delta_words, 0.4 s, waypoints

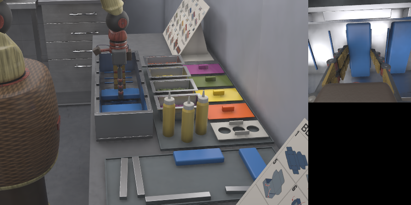R -125 700 1416, 1 100 0, 12 0 -99, 55. Base. Camera 749, 0 47 88, 100 -1 0

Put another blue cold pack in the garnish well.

R down 10 ccw 1 close 6 B501500500
